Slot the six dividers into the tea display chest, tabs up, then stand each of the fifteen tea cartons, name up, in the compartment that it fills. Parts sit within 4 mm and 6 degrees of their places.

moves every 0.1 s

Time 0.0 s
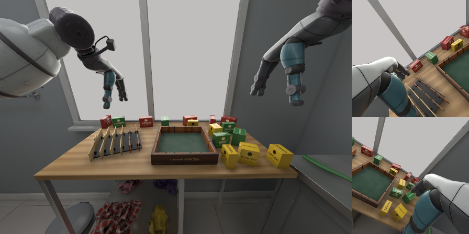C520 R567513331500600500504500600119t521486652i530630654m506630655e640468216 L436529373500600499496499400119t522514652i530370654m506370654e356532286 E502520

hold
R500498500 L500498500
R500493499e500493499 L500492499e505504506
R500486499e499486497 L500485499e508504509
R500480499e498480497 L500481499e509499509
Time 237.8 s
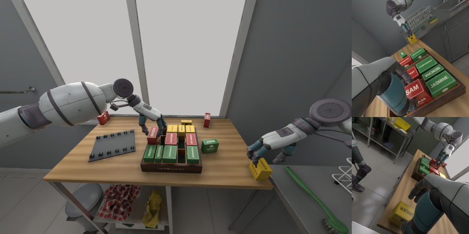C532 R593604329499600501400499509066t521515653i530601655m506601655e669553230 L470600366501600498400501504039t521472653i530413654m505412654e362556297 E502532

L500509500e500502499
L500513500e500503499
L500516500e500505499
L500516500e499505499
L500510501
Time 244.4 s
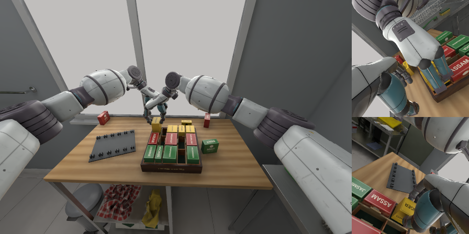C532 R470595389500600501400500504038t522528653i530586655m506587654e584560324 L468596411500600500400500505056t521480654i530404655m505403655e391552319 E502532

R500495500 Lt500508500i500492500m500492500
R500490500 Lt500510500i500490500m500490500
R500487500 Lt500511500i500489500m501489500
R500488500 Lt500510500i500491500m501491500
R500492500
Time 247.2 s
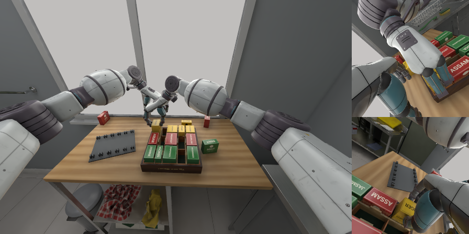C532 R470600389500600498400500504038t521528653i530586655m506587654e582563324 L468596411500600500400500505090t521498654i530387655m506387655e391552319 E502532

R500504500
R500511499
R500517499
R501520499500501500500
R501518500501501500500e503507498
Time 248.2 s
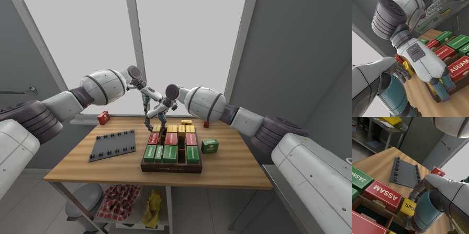C532 R470610389500600499400500505038t521528653i530586655m506587654e583567323 L468596411500600500400500505090t521498654i530387655m506387655e391552319 E502532

hold
R500501500t502512498i500492498m500496499
R500502500t501504500i500497500m500499500
Rt500499500i500501500m500501500
R500501500
Ri500501500m500501500
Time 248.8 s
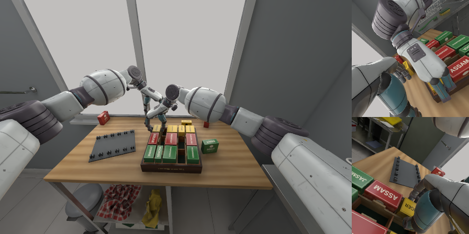C532 R470610389500600499400500505042t521525653i530587655m506588654e583568322 L468596411500600500400500505090t521498654i530387655m506387655e391552319 E502532

R499499501t500500499i500501500m500501500
R500493500t500498500i500503500m500503500
R501486500t500494500i500509500m500507500
R506476498t500493500m500507500 L504499500
R514472495500499500500t500496500i500505500 L511500500
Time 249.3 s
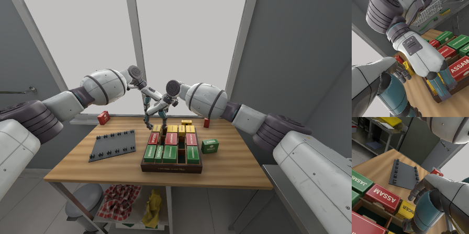C532 R472603389500600499400500504056t521519653i530596655m506595655e584565323 L469596411501600500400501505090t521498654i530387655m506387655e391552319 E502532

R530479490500498500500t500499500e527491493 L528500499
R546492484500497500500e542498486 L545500498
R558498481500496501500e551503479 L560500498e531497514
R564500479500495501500e553505475 L567500498e537496515
R565500478499495500500e552504472 L568499498e540497515
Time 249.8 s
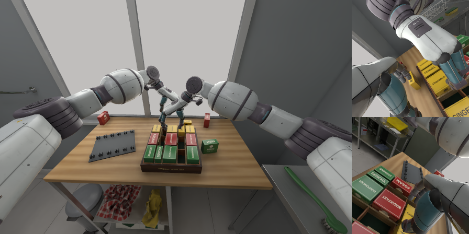C532 R498599380500600501400500498057t521519653i530596655m506596655e606564314 L496596410500600500400500506090t521498654i530387655m506387655e404551325 E502532

R564501477499495500500e549504470 L564503497e540500514
R563500477499495500500e547503468 L553513498501501500500e535505510
R564500478499495500500e545501466 L539522499e527510506
R563501478499495500500e542500465 L522524500e515512503
R560501479499495499500e538500465 L509516500
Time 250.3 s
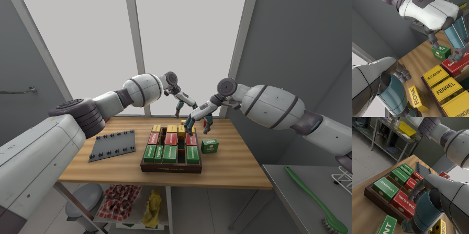C532 R531599367499600502401499489057t521519653i530596655m506596655e631565296 L517604409499600500400499506091t521498654i530387655m506387655e421554329 E502532

R549505482499496499500e529500471 L501509500
R537509487499497499500e521502477
R521512493499498500500e511503487
R509513498
R502509500
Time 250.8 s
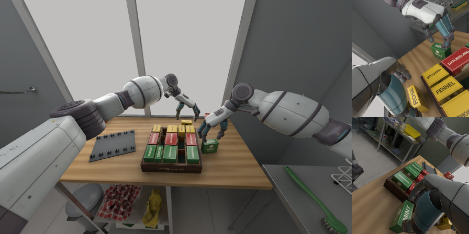C532 R545604363499600501401499485057t521519653i530596655m506596655e641567286 L518605410500600500400500506091t521498654i530387655m506387655e421555329 E502532

hold
hold
hold
hold
L500505500i500501500m500501500
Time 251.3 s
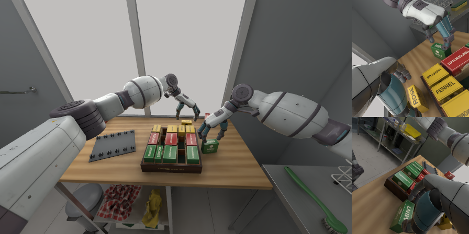C532 R545604363499600501401499485057t521519653i530596655m506596655e641567286 L518605410500600500400500506090t521498654i530387655m506387655e421555329 E502532

L500510500t500497500i500504500m500505500
L500515500
L500517500i500504500m500505500
L500514500t500497500i500503500
L500508500
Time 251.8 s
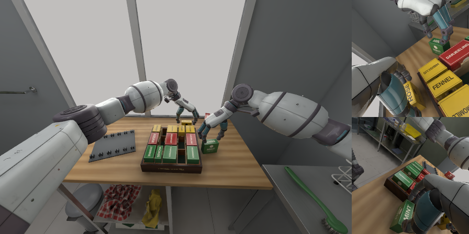C532 R545604363499600501401499485057t521519653i530596655m506596655e641567286 L517613409500600500400500506081t521494654i530393655m506393655e421559329 E502532

Lt500497500
Lt500501500
L500500500t500497500i500503500m500502500
Lt500501500i500501500m499500500
Lt500497500i500501500m499501500
Lt500494500i500504500m500504500
L500499500t500491500i500507500m500508500
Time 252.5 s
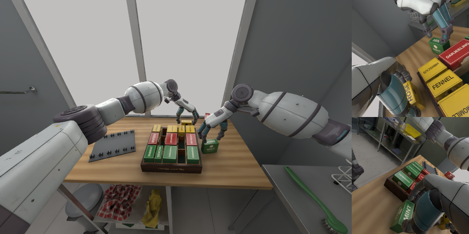C532 R545604363499600501401499485057t521519653i530596655m506596655e641567286 L517613409500600500400500506074t521490654i530396655m506395655e421560329 E502532

Lt500490500i500510500m500506500
L500500500t500492500i500505500m500506500
Lt500499499i500501499m500502499
Lt501492499i500505499m500503499
Lt501486499i500509499m500505499
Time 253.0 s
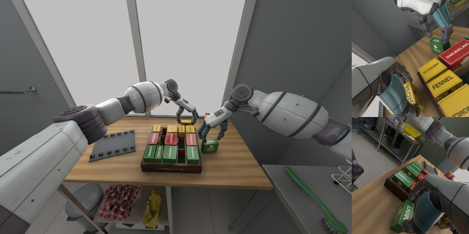C532 R545604363499600501401499485057t521519653i530596655m506596655e641567286 L517613409500600500400500506064t521486653i530401654m506401655e421560329 E502532

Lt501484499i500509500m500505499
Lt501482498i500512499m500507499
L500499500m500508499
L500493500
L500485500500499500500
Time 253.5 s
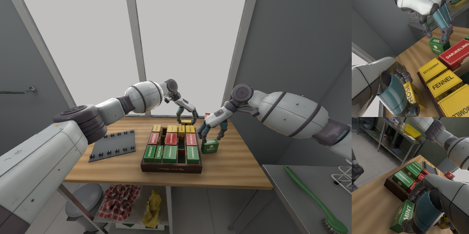C532 R545604363499600501401499485057t521519653i530596655m506596655e641567286 L517612409500600500400500506062t522484653i530402655m506402655e421559329 E502532

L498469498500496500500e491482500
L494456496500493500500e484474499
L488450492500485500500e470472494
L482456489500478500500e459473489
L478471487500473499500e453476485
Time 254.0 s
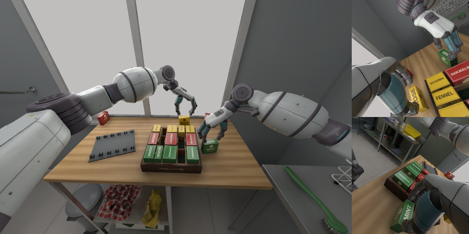C532 R545604363499600501401499485057t521519653i530596655m506596655e641567286 L513591407499600500401499485044t522473652i530410654m506407654e409547327 E502532

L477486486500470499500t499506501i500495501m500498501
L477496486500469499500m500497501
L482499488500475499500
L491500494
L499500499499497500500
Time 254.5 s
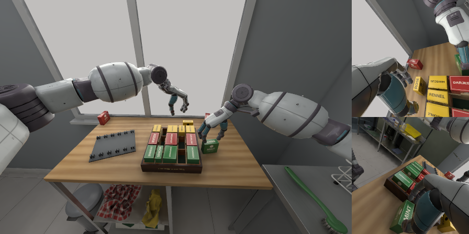C532 R545604363499600501401499485057t521519653i530596655m506596655e641567286 L503588401500600500417500444052t521478653i530406655m506406655e391540319 E502532

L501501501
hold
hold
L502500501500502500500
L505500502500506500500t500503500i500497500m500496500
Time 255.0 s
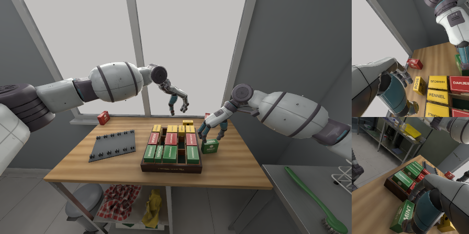C532 R545604363499600501401499485057t521519653i530596655m506596655e641567286 L504588401500600499417499445053t521479653i530406655m506406655e392540319 E502532

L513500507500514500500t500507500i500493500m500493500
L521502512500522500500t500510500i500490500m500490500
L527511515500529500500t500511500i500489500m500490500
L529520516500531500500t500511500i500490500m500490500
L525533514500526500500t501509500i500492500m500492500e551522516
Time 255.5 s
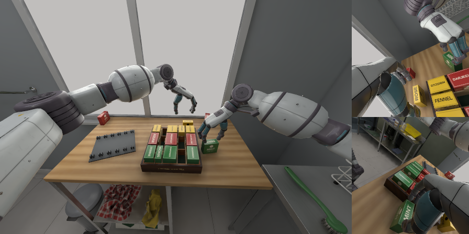C532 R545604363499600501401499485057t521519653i530596655m506596655e641567286 L514592407500600500401500483080t521492653i530392655m506392655e410548327 E502532

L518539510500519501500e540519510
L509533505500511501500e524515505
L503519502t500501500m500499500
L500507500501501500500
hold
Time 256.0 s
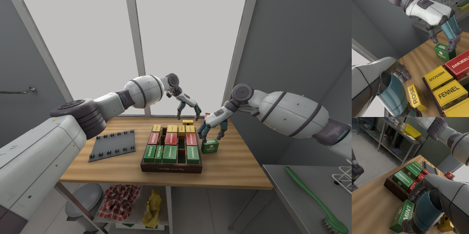C532 R545604363499600501401499485057t521519653i530596655m506596655e641567286 L520605409500600500400500502090t521498653i530387655m505387655e421555329 E502532

hold
hold
hold
hold
L500504501t500496500i500503500m500503500
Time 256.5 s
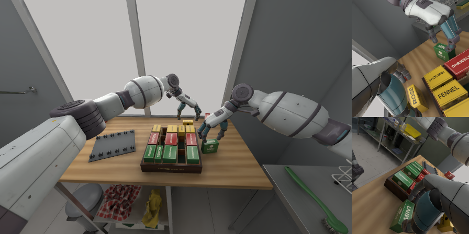C532 R545604363499600501401499485057t521519653i530596655m506596655e641567286 L520605409500600500400500502090t521498653i530387655m505387655e421555329 E502532

L501509501t500495500i500504500m500505500
L501515500t500495500i500504500
L501517500t500498500i500501500m500501500
L500514501t500493500i500504500m500502500
L500508501t500498500i500502500
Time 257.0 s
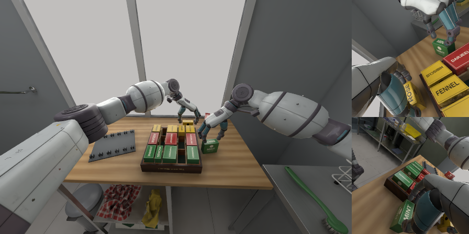C532 R545604363499600501401499485057t521519653i530596655m506596655e641567286 L520612410500600500400500502077t522490653i530393655m506392655e422559329 E502532

L500503500t500495500i500503500m500503500
Lt500502500i499500500m500501500
hold
Li500499500
Lt500498500i500501500m500502500
Lt500494500i500505500m500505500
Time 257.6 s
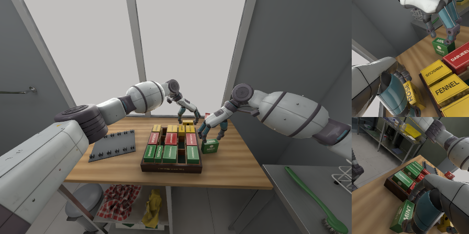C532 R545604363499600501401499485057t521519653i530596655m506596655e641567286 L520613410500600500400500502075t522489653i530394655m506395655e422559329 E502532

Lt500491500i500508500m500509500
Lt500495500i500510500m500505500
Lt500501500i500505500m500501500
Lt500495500i500502500m500501500
Lt501487499i500504499m500504499
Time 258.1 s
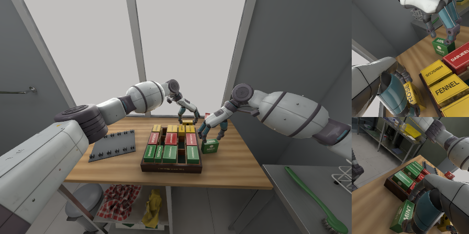C532 R545604363499600501401499485057t521519653i530596655m506596655e641567286 L520613410500600500400500502065t521486653i529401655m506400655e422559329 E502532

Lt501481498i500508499m500506499
Lt501484498i500509499
Lt500483498i500512499m500508499
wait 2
L500496500
L500492500
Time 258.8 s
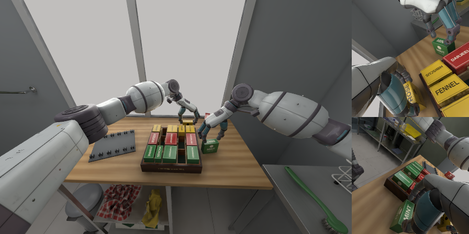C532 R545604363499600501401499485057t521519653i530596655m506596655e641567286 L520612410500600500400500502062t522483653i530401655m505401655e422559329 E502532

L500490500
L500492500
L500495500
hold
hold
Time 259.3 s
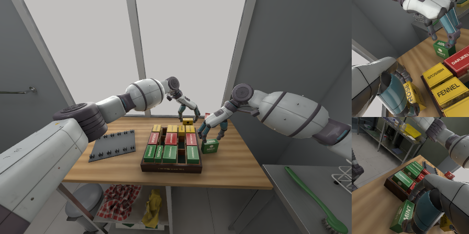C532 R545604363499600501401499485057t521519653i530596655m506596655e641567286 L520609410500600500400500502062t522483653i530401655m505401655e422558329 E502532

L500493500e499493500
L499484499500499500500e497489500
L497468498500496500500e490482498
L493458495500491500500e481476497
L486455492500484500500
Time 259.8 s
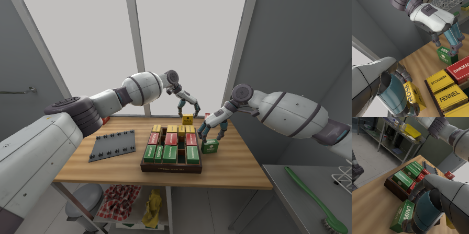C532 R545604363499600501401499485057t521519653i530596655m506596655e641567286 L519597409500600500400500496062t521483653i530401655m505401655e418551329 E502532

L480464489500477500500
L477479487500473499500
L476491486500472499500e454482482
L475498486500471499500e459481482
L476499486500471500500
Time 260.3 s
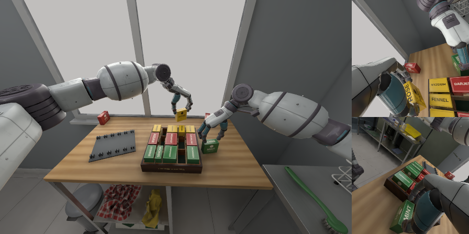C532 R545604363499600501401499485057t521519653i530596655m506596655e641567286 L507587402499600500414500450062t521483653i530401655m505401655e395540321 E502532

L477500485500471500500
L476500485500471500500
L476500486500471500500e477485485
L476500487500471500500e483486488
L476502486500471501500e488489491
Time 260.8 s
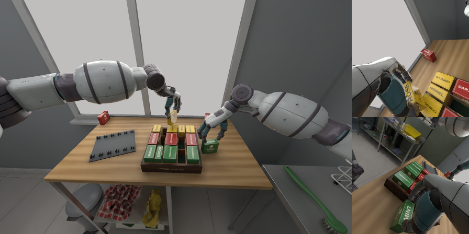C532 R545604363499600501401499485057t521519653i530596655m506596655e641567286 L494588395500600500452500413062t521483653i530401655m505401655e382532313 E502532

L477503486500471501500e491492493
L479504488500473501500e494493495
L482503490500478501500
L488503493499485501500
L494502496499492501500
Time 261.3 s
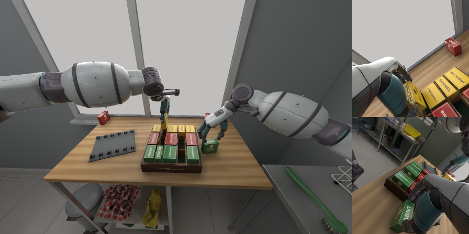C532 R545604363499600501401499485057t521519653i530596655m506596655e641567286 L484589389499600500493500400062t521483653i530401655m505401655e378529310 E502532

hold
hold
L500500500500500501500
hold
Rt500499500i500501500m500502500 L500500500
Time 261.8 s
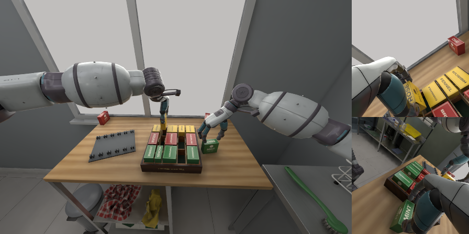C532 R545604363499600501401499485057t521519653i530596655m506596655e641567286 L483589388498600499495499400062t521483653i530401655m505401655e378529310 E502532

Rt500495500i500505500m500505500 L500502500
Rt500492500i500508500m500508500 L499505500
Rt501490500i500510500m500510500 L499507500
Rt501489500i500511500m500511500 L499508500
Rt500489500i500511500m500511500 L499511500
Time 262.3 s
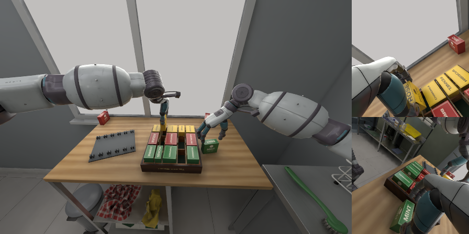C532 R545604363499600501401499485080t521508653i530608655m506608655e641567286 L483592388498600499495499400062t521483653i530401655m505401655e378531310 E502532

Rt500489500i500511500m500511500 L500514500
Rt500492500 L500515500
L500514500
L500512500e499504500
L500510500e500501500
